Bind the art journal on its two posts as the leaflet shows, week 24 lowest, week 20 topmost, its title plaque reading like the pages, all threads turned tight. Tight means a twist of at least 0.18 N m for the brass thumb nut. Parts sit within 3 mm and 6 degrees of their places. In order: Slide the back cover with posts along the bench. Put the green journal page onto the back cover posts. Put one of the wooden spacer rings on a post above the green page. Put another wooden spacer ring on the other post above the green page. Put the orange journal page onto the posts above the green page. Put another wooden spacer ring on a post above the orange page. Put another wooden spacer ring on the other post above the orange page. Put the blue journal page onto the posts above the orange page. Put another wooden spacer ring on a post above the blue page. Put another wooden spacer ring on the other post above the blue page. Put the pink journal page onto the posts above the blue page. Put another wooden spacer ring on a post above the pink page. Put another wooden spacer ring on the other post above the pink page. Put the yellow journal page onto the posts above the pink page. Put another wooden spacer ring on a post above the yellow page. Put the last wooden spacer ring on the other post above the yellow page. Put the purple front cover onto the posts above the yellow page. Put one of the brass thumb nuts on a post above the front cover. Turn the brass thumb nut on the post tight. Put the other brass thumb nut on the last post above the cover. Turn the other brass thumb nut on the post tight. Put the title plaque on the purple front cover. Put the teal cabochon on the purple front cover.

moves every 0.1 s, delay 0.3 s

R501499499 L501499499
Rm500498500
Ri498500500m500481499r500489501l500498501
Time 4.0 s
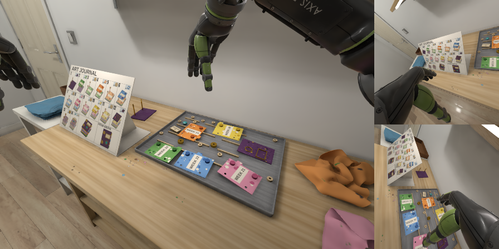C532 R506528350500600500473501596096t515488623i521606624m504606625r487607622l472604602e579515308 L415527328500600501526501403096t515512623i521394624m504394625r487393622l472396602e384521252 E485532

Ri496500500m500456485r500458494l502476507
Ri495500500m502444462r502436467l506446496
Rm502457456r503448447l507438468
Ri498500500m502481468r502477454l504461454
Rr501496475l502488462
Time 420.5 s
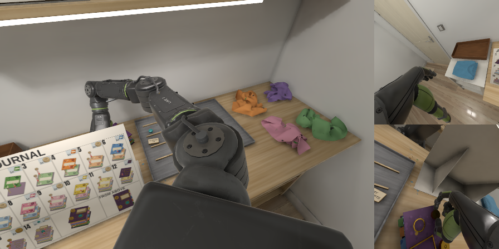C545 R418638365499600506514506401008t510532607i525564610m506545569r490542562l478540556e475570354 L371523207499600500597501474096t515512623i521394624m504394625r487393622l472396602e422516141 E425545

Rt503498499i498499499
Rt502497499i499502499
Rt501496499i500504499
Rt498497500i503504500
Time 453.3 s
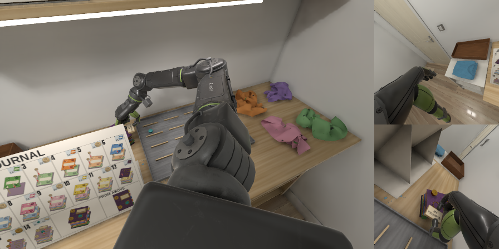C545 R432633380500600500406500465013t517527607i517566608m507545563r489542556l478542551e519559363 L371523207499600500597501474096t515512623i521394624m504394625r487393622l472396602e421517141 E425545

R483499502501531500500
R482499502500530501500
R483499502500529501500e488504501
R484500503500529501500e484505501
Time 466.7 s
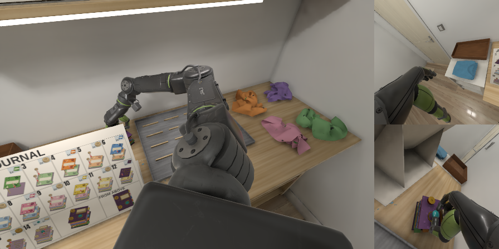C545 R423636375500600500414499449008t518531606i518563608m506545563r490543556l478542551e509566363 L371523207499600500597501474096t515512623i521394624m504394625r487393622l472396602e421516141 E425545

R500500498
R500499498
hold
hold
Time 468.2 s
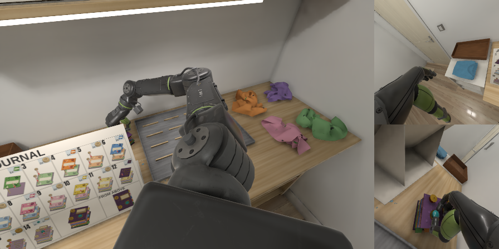C545 R423639375498600498414498449008t518531606i518563608m506545563r490543556l478542551e508567362 L371523207499600500597501474096t515512623i521394624m504394625r487393622l472396602e421516141 E425545

hold
hold
hold
hold
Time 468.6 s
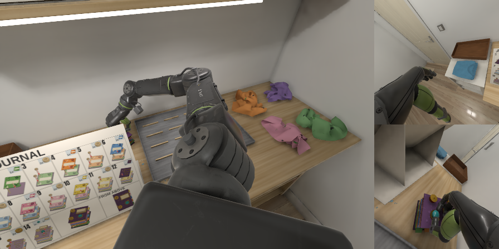C545 R423639375498600499414498449008t518531606i518563608m506545563r490543556l478542551e508567362 L371523207499600500597501474096t515512623i521394624m504394625r487393622l472396602e421516141 E425545

hold
hold
Rt499502499
Rt500501499i500498499
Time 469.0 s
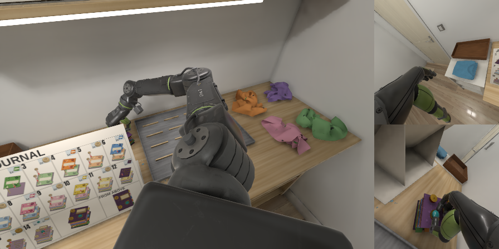C545 R423639375498600499414498449008t518531606i518563608m506545563r490543556l478542551e508567362 L371523207499600500597501474096t515512623i521394624m504394625r487393622l472396602e421516141 E425545

Rt500499500i500501500
Rt500497500i500503500
Rt500496501i500504500
Rt500497500m500499503r500499502l500499501
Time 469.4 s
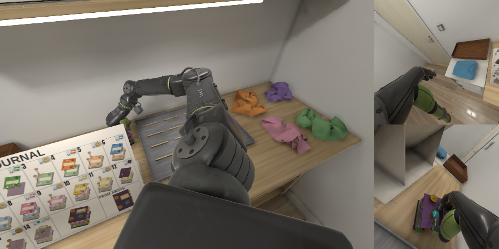C545 R423639375498600499414498449008t518531606i518563608m506545563r490543556l478542551e508567362 L371523207499600500597501474096t515512623i521394624m504394625r487393622l472396602e421516141 E425545

Ri499502500m500499507r501497503l501498505
Rt499500500m500499508r500499505l500499503
Rm500499507r500499503l501499506
Rm500500505r500501505l501499504
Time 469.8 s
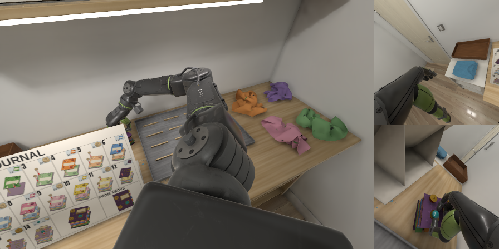C545 R423639375498600499414498449013t518527606i518566608m506544564r490542557l478541552e508567362 L371523207499600500597501474096t515512623i521394624m504394625r487393622l472396602e421516141 E425545

Rr500499505
Rr500499505l500500502
Rm500500501r500500502l500500501
Rr500500501l500500501
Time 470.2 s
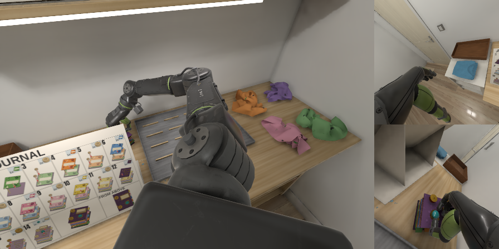C545 R423639375498600499414498449013t517527607i517567608m506543573r490541562l479539558e508567362 L371523207499600500597501474096t515512623i521394624m504394625r487393622l472396602e421516141 E425545

R501489498
R502477497t500497500i500503500
R506467494t498487504i498514504
R511462489t497484509i498515508
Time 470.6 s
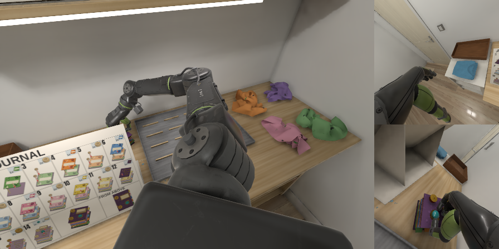C545 R423639375498600498414498449013t517527607i517567608m506543574r490540566l478539559e509566362 L371523207499600500597501474096t515512623i521394624m504394625r487393622l472396602e421516141 E425545

R515460483t497486508i498513507
R519462479501500499500
R520469478
R517476481
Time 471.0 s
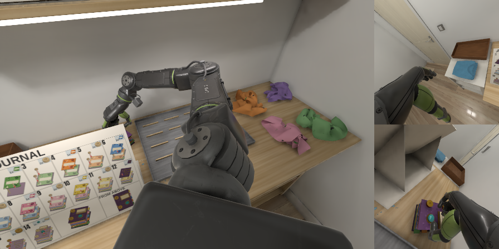C545 R426625372498600499414498449033t515514613i515581614m506543574r490540566l478539559e517559363 L371523207500600500597500474096t515512623i521394624m504394625r487393622l472396602e421516141 E425545

R513484485t501500500
R508491490500500499500
R504496494
hold
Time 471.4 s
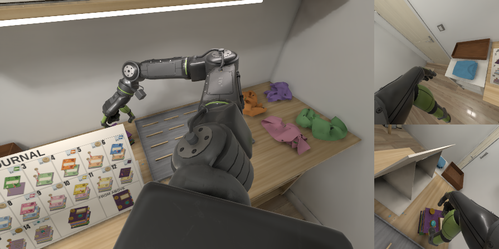C545 R434613364499600500414499449039t514510616i515584616m506543574r490540566l478539559e526552362 L371523207499600500597501474096t515512623i521394624m504394625r487393622l472396602e421516141 E425545

hold
hold
hold
hold
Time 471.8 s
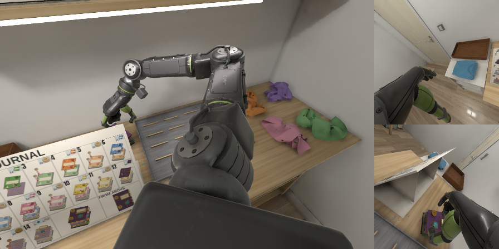C545 R435612362500600500414500449039t515510616i515584616m506543574r490540566l478539559e527551361 L371523207500600500597500474096t515512623i521394624m504394625r487393622l472396602e421516141 E425545

R501499499
hold
hold
hold
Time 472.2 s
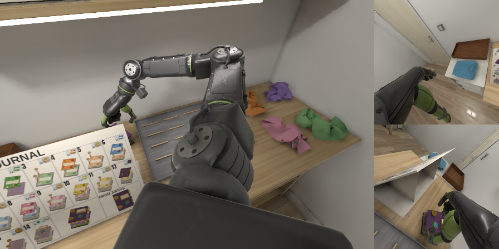C545 R435612362500600500414500449039t515510616i515584616m506543574r490540566l478539559e527551361 L371523207499600500597501474096t515512623i521394624m504394625r487393622l472396602e421516141 E425545

hold
hold
hold
hold
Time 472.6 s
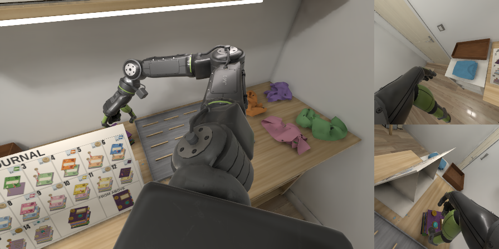C545 R435612362500600500414500449039t515510616i515584616m506543574r490540566l478539559e527551361 L371523207499600500597501474096t515512623i521394624m504394625r487393622l472396602e421516141 E425545

done
